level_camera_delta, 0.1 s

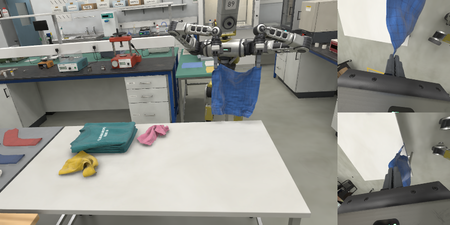R 257 410 1492, -8 94 -34, 22 35 91, 2. L 499 410 1432, -8 94 -34, 22 35 91, 2. Base. Camera 1571, -4 42 91, 100 8 0

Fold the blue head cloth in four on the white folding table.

R500500500500500500501 L500500500500500500498 B495500546
